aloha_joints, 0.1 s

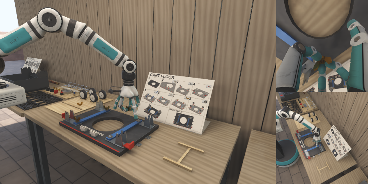R joints 41 51 75 0 54 -31, 551 -420 89, -1 1 -100, 99 -16 -1, 12, tips 0 -15 132, 89 -29 145, 8 12 132, -7 11 132, -89 -29 145. Torso joints 693. Base. Camera -150 -1007 464, 77 57 -28, 60 -80 1
[0.709, 0.897, 1.313, 0.004, 0.940, -0.548, 0.08, 0.000, -0.015, 0.132, 0.089, -0.029, 0.145, 0.008, 0.012, 0.132, -0.007, 0.011, 0.132, -0.089, -0.029, 0.145, 0.693, 0.000, 0.000, 0.000]

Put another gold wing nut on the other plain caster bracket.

[0.741, 1.041, 1.085, 0.005, 1.016, -0.572, 0.00, 0.000, -0.008, 0.127, 0.089, -0.029, 0.145, 0.004, 0.006, 0.127, -0.004, 0.007, 0.129, -0.089, -0.029, 0.145, 0.693, 0.000, 0.000, 0.000]
